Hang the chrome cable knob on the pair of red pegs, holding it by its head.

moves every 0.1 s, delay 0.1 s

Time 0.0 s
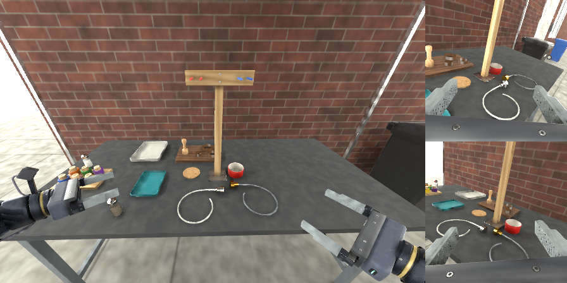C529 R565579308442507581578474557110e551557202 L423580328576511564565487425110e420544231

hold
L504501501500501501500
L510502503500501504495
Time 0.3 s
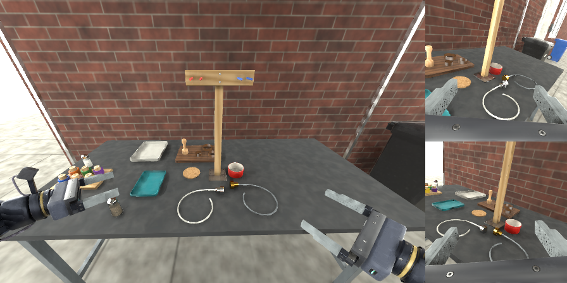C529 R565579308442507581578474557110e551557202 L424580329576511563564487425110e420544231

L518505507500502507500
L525507509499503510495
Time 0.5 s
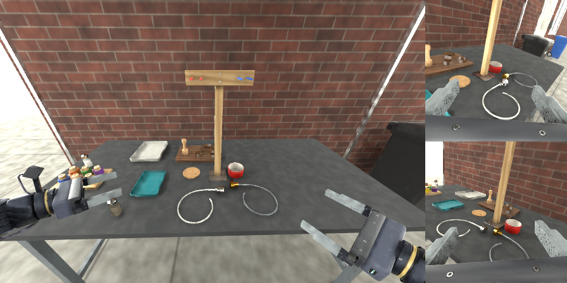C529 R565579308442507581578474557110e551557202 L426580329576514563564489424105e420544231

L532510512499505513500
L538511514499506516495
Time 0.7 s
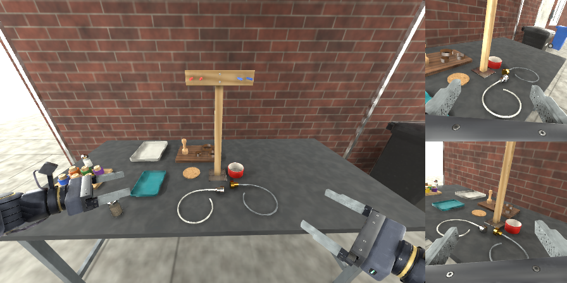C529 R565579308442507581578474557110e551557202 L432582332577520561563493423100e420544231

L540512516499506517500
L540512515499505518495
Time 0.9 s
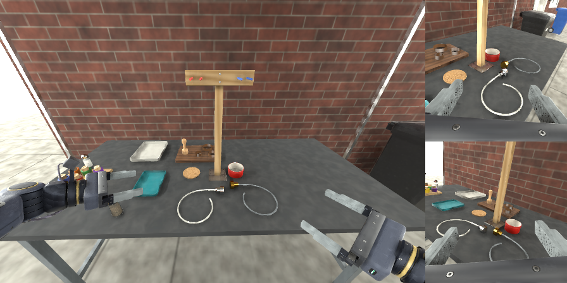C529 R565580308442507581578474557110e551557202 L440585335577530557560500420095e419544231

L540512515499505518500
L539511515499505517495
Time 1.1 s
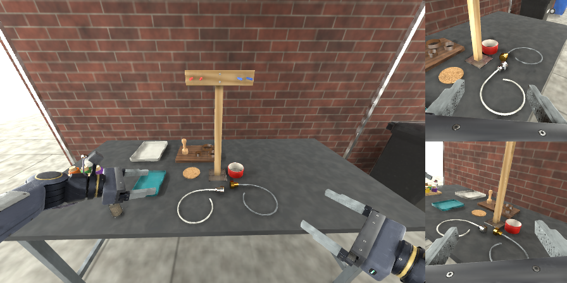C529 R565580308442507581578474557110e551557202 L448587338574540554556507417090e419544232

L538512515498506517500
L538512515498506518495
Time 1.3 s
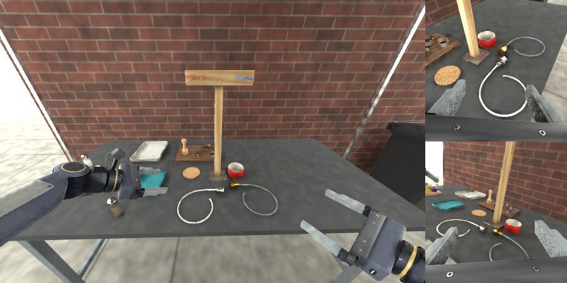C529 R565580308442507581578474557110e551557202 L456590342571550550551512415085e418544235

L538511515499506518500
L539511515499506518496
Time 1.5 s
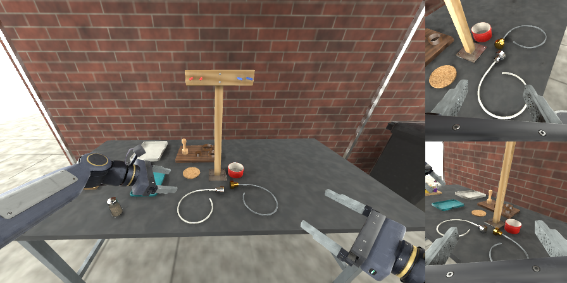C529 R565580308442507581578474557110e551557202 L464592345566560546545517413080e417544240

L537511515499506517500
L537511515499506517495
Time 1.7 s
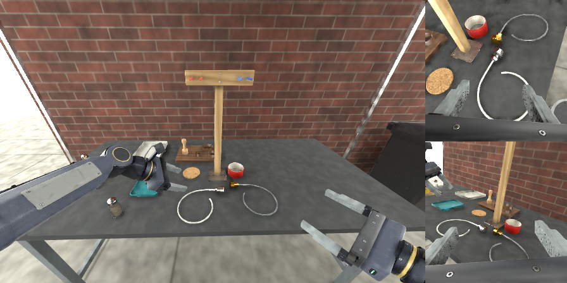C529 R565580308442507581578475557110e551557202 L472595348560568542539522410076e417545247

L538511515499506517500
L538511515499505517496
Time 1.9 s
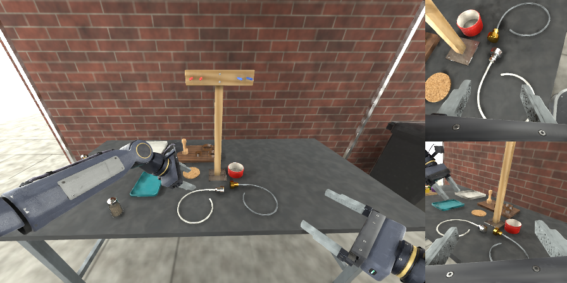C529 R565580308442507581578475557110e551557201 L480597352553576539532525409071e420545255

L537513516499505518500
L537516517499506518497
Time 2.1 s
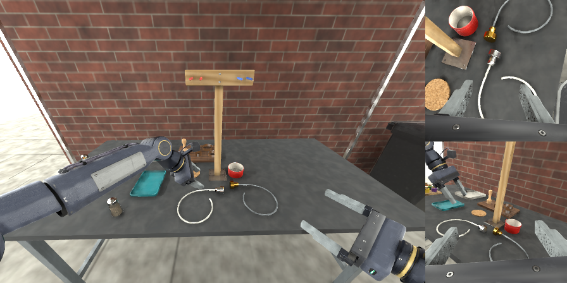C529 R565580308442507581578475557110e550557201 L488600355544582536525528407067e424546263

L536520518499506517500
L533524518499506517500
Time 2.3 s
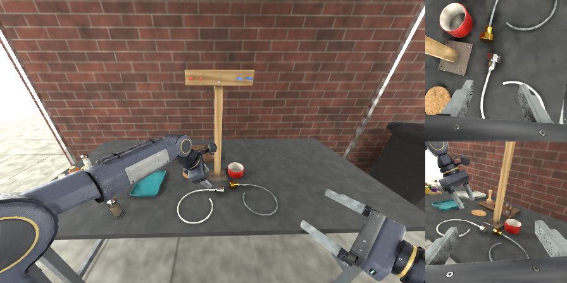C529 R565580308442507581578475557110e550557201 L496603359535588533517529406064e432547271

L529525516500505515500
L524525514500504513500
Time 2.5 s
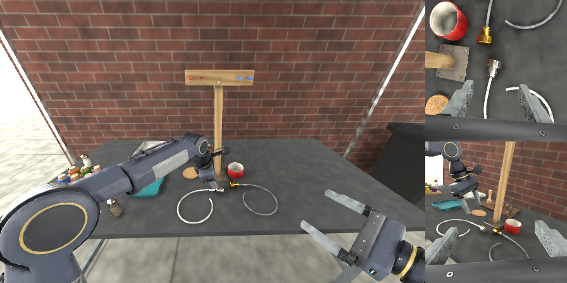C529 R564580308442507581578475557110e550557201 L504610364523592531508530405064e445552282

L516520511500503509500
L509514507500502506500
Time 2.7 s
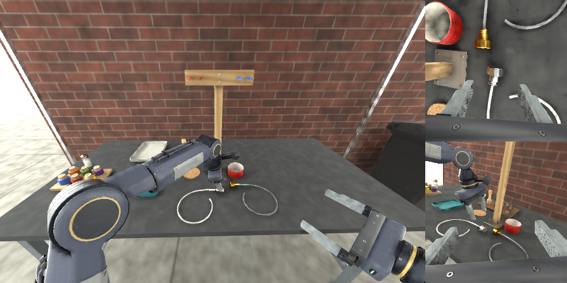C529 R564580308442507581578475557110e550557201 L507614366518594530504530405064e449553284

L504508504500501503500
hold
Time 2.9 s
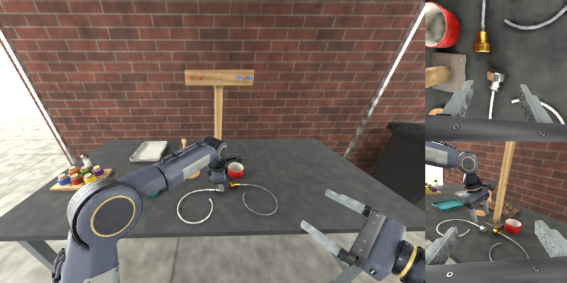C529 R564580308442507581578475557110e550557201 L509617367515594530502530405064e453555287

hold
hold
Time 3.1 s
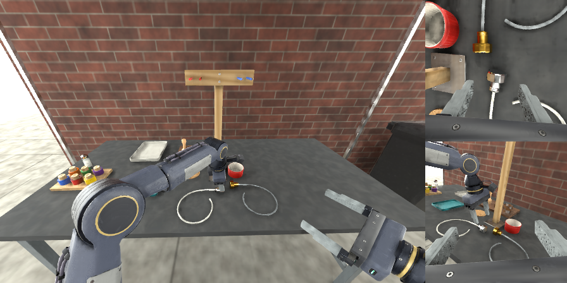C529 R564580308442507581578475558110e550557201 L509617368515594530502530405064e454556288

L500499499
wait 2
L499498498
hold
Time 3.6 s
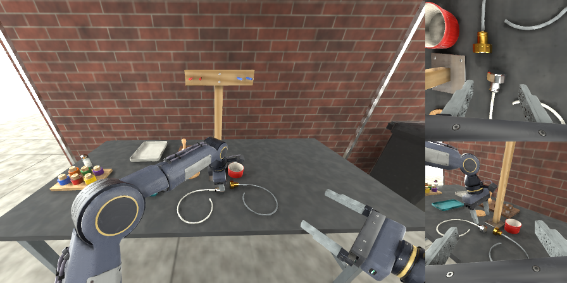C529 R564580308442507581578475558110e550557201 L509617368515594530502530405064e453556288

L500499499
hold
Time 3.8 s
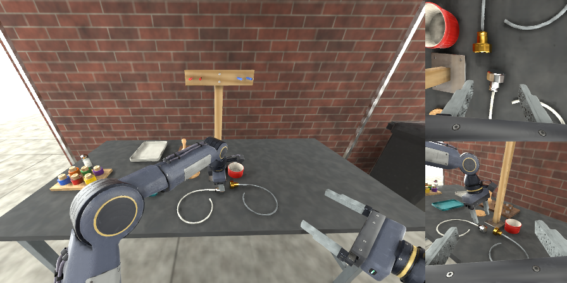C529 R564580308442507581578475558110e550557201 L509617367515594530502530405064e453556288

L500500499500500500497
L499502500500501501500
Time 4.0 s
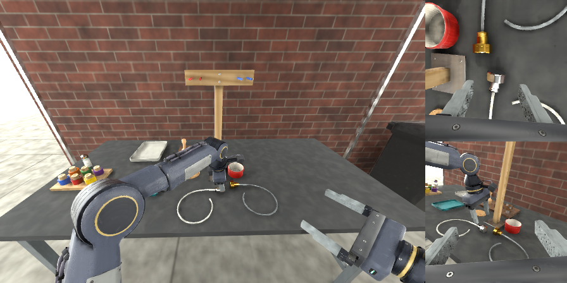C529 R564580308442507581578475558110e550557201 L509617367515594530502530405064e453556288

L500507501500502501500
L501514503501504501495
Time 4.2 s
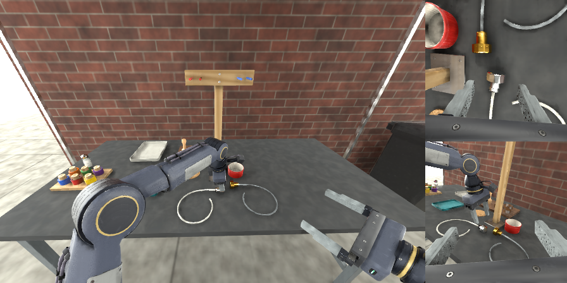C529 R564580308442507581578475558110e550557201 L509618368514595529501530404061e454556288

L502520505501505502491
L503523506500504502500
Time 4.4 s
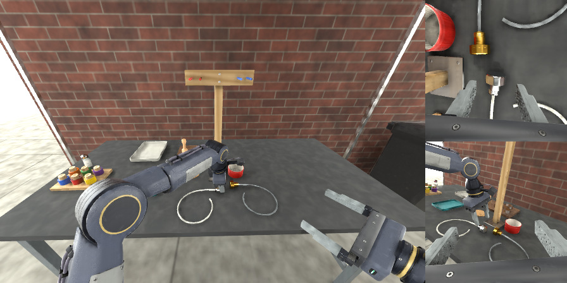C529 R564580308442507581578475558110e550557201 L510621368514594530497530405052e454557289

L503524506500503501500
L502522506
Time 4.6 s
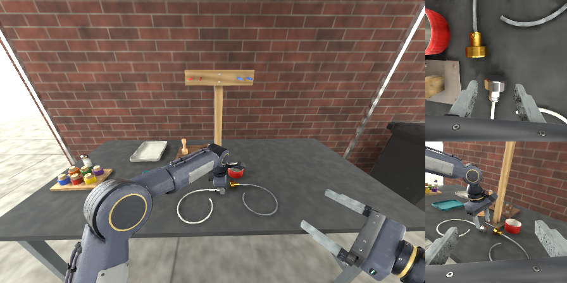C529 R564580308442507581578475558110e550557201 L510626370514595529494530405052e455559291

L502519505
L502515504
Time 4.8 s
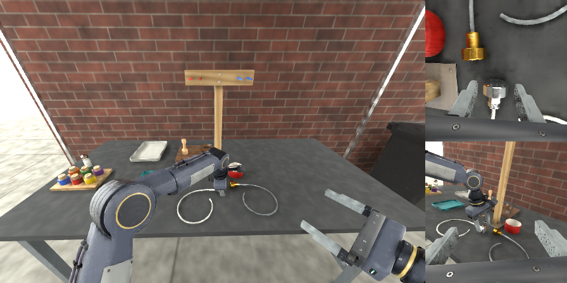C529 R565580308442507581578475558110e550557201 L511631371514595529493530405052e456560293

L501510502e500506506
L500506501e498504505
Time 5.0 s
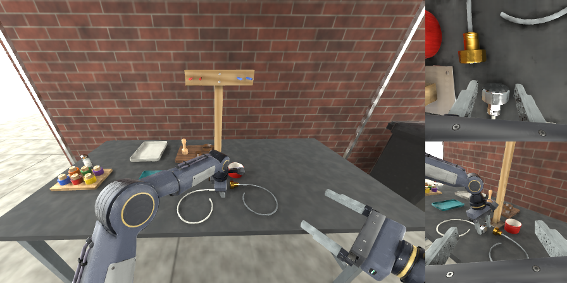C529 R564580308442507581578475558110e550557201 L511634372514595529493530405052e457562294

hold
hold
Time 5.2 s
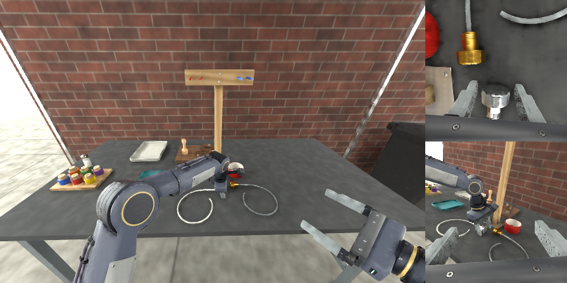C529 R565580308442507581578475558110e550557201 L511635373514595529493530405052e456563295

L500499499500500500475
hold
hold
